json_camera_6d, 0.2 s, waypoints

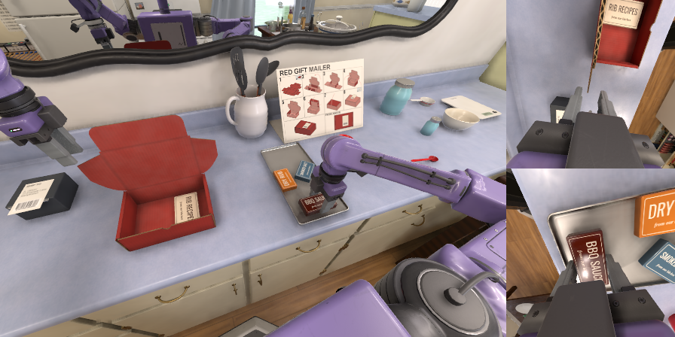R 213 104 627, 0 69 73, -31 -69 65, 55. L -433 -33 462, 6 66 75, 26 71 -65, 32. Base. Camera 554, 0 -69 -72
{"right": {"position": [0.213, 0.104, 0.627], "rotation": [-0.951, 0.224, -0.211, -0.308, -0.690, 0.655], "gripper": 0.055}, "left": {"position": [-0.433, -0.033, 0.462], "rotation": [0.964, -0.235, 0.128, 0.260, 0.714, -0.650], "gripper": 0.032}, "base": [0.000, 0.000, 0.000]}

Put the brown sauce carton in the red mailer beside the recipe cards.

{"right": {"position": [0.213, 0.082, 0.604], "rotation": [-0.953, 0.221, -0.208, -0.304, -0.691, 0.656], "gripper": 0.042}, "left": {"position": [-0.433, -0.033, 0.463], "rotation": [0.964, -0.235, 0.128, 0.260, 0.714, -0.650], "gripper": 0.032}, "base": [0.000, 0.000, 0.000]}
